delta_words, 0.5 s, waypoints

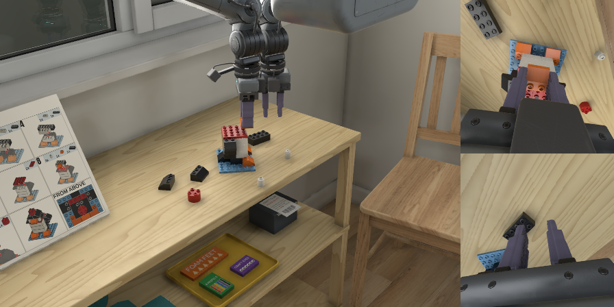R 104 637 1459, 0 100 0, 100 0 1, 30. L 26 597 1322, -2 100 0, 8 0 -100, 30. Base. Camera 719, -1 47 88, 100 3 0

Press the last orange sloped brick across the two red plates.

R right 0 L left 1 down 6 near 1 tipaway 0 close 30 B500500500
